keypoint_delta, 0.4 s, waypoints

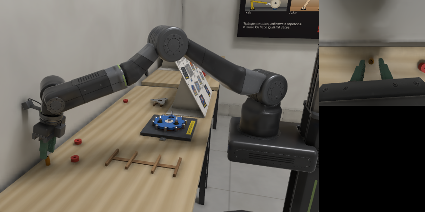R -373 445 754, -26 97 5, 18 0 98, 33. Base. Camera 494, 0 35 94, 100 0 0

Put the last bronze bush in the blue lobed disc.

R499511499501500500502500499 B500500500
